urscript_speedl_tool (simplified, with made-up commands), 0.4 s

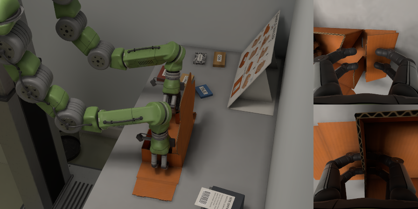R -29 1247 1121, 4 100 -1, 25 0 97, 0, tips 19 -8 128, 18 6 131, -18 7 126, -18 -9 127. L 7 1213 1369, -7 94 -33, 24 34 91, 38, tips 18 27 130, 18 -27 130, -18 -24 126, -18 28 131. Base. Camera 1253, -3 65 76, 100 4 0

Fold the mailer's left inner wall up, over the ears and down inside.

right: speedl(in_tool([0.003, -0.001, -0.002, 0.00, -0.01, 0.00]), a=5)
right: rq_move(255)
right: set_thumb([0.000, 0.000, 0.000])
right: set_index([0.000, 0.000, 0.000])
right: set_middle([0.000, 0.000, 0.000])
right: set_ring([0.000, 0.000, 0.000])
left: speedl(in_tool([0.002, 0.004, 0.040, 0.00, 0.00, 0.00]), a=5)
left: rq_move(173)
left: set_thumb([0.000, 0.000, 0.000])
left: set_index([0.000, 0.000, 0.000])
left: set_middle([0.000, -0.005, 0.005])
left: set_ring([0.000, 0.003, 0.001])
set_base([0.000, 0.000, 0.002])
